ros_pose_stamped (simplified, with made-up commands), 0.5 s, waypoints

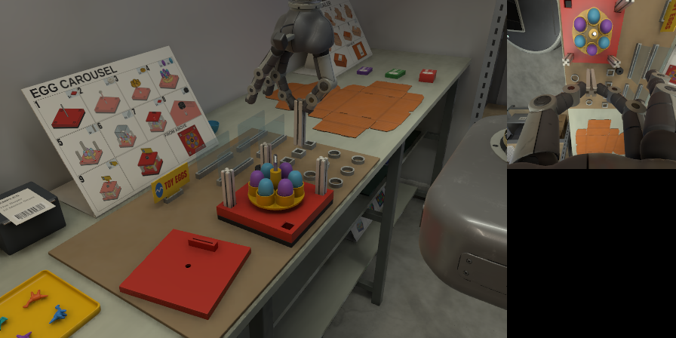R 495 -187 1025, 5 -1 -100, 100 3 5, 12, tips 0 -19 175, 30 98 175, 0 16 177, -30 95 176. Base. Camera 87 510 1314, 53 -70 -48, -81 -59 -4
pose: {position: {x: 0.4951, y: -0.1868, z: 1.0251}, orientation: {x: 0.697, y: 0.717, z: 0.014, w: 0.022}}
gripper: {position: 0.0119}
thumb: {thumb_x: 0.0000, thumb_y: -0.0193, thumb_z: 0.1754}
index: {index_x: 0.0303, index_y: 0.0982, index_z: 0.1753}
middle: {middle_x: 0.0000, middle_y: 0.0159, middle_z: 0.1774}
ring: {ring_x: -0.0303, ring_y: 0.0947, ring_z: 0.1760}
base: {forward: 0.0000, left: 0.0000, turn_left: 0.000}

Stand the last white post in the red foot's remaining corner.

pose: {position: {x: 0.4466, y: -0.0756, z: 1.0287}, orientation: {x: 0.696, y: 0.717, z: 0.014, w: 0.017}}
gripper: {position: 0.0000}
thumb: {thumb_x: 0.0000, thumb_y: -0.0061, thumb_z: 0.1703}
index: {index_x: 0.0303, index_y: 0.0978, index_z: 0.1755}
middle: {middle_x: 0.0000, middle_y: -0.0054, middle_z: 0.1686}
ring: {ring_x: -0.0303, ring_y: 0.0945, ring_z: 0.1762}
